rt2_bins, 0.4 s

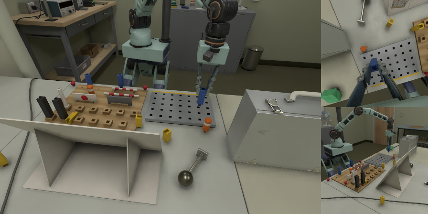R 465 425 175, 1 -1 -100, 10 -100 1, 23. Base. Camera 1054 395 533, -76 -18 -63, -26 97 3

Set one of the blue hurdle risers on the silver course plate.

0 126 168 96 129 127 137 233 128 128 128
